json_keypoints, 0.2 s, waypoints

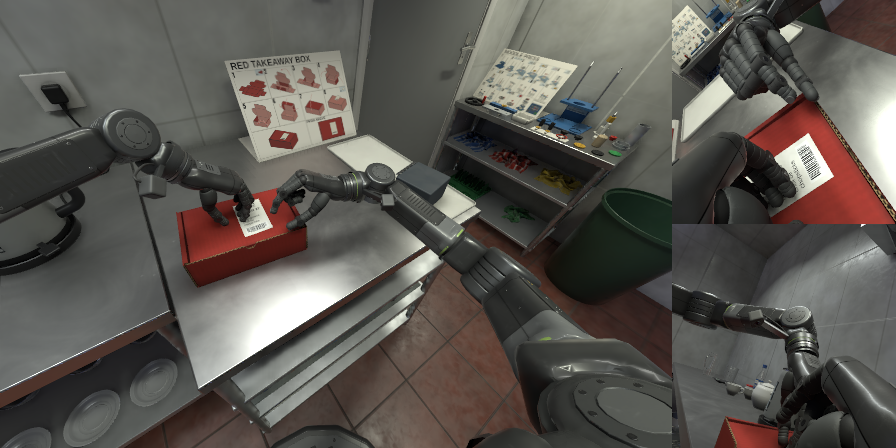R 517 -110 926, -11 84 -53, 27 54 80, 21, tips 17 18 125, 15 65 125, 6 43 74, -10 40 66, -21 39 60. L 576 -17 893, 0 -1 -100, -9 100 -1, 19, tips 15 -30 124, 20 -65 125, 4 -64 125, -13 -65 121, -27 -67 109. Base. Head -24 38. Camera 145 -37 1279, 62 -33 -71, -41 -91 6
{"right": {"points": [530.5, -211.1, 988.9, 511.2, -121.2, 909.1, 522.5, -98.9, 942.2], "thumb": [17.5, 17.9, 125.3], "index": [15.5, 65.3, 125.1], "middle": [6.3, 43.4, 74.2], "ring": [-9.9, 40.0, 66.0], "little": [-21.2, 38.8, 59.9]}, "left": {"points": [576.1, -16.1, 1013.4, 574.6, 2.7, 893.2, 578.3, -36.6, 893.5], "thumb": [14.9, -29.8, 124.4], "index": [20.5, -64.6, 125.4], "middle": [4.0, -64.0, 125.1], "ring": [-12.7, -65.1, 121.3], "little": [-27.3, -66.8, 109.1]}, "base": [0.0, 0.0, 0.000], "head": [-0.427, 0.657]}

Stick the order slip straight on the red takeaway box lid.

{"right": {"points": [522.3, -242.4, 1020.2, 503.5, -151.5, 942.3, 512.6, -133.1, 968.8], "thumb": [15.9, 26.5, 124.3], "index": [15.5, 65.0, 125.1], "middle": [6.3, 43.5, 74.2], "ring": [-9.9, 39.9, 65.9], "little": [-20.9, 39.2, 59.5]}, "left": {"points": [576.3, -16.1, 1008.7, 573.9, 6.3, 888.7, 578.0, -38.2, 888.7], "thumb": [12.8, -28.0, 124.9], "index": [20.3, -65.6, 125.6], "middle": [4.0, -67.6, 126.5], "little": [-27.3, -67.0, 109.1]}, "base": [0.1, -0.2, 0.000]}
